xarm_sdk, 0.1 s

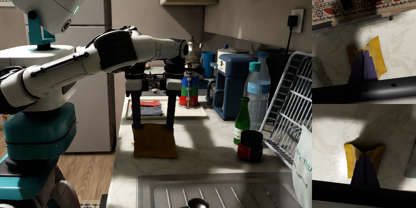R 485 -58 94, -6 1 -100, -7 -100 -1, 2. L 374 -54 93, 3 1 -100, 8 100 1, 3. Base. Camera 389 -973 446, 5 96 -29, 100 -5 0
right.set_servo_cartesian([485.5, -57.7, 94.1, -179.7, 3.7, -4.1])
right.set_gripper_position(15)
left.set_servo_cartesian([373.5, -54.4, 92.9, 179.5, 1.8, 175.7])
left.set_gripper_position(21)
base.move(0.0, 0.0, 0.0)

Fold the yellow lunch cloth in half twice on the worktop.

right.set_servo_cartesian([481.1, -60.4, 110.9, -179.7, 3.7, -6.2])
right.set_gripper_position(29)
left.set_servo_cartesian([369.2, -52.4, 110.2, 179.5, 1.8, 173.6])
left.set_gripper_position(36)
base.move(0.1, -0.1, 0.0)
